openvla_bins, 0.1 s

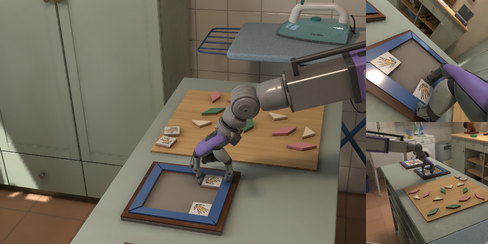R 79 142 1371, 20 88 43, -94 5 34, 53, tips 15 14 122, 24 82 123, 7 82 123, -8 32 77, -18 32 70. Base. Camera 814, -4 -88 -48

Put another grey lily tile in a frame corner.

127 128 128 128 128 128 145 128 128 128 128 128 128 128 128 128 128 128 129 128 128 128 128 128 128
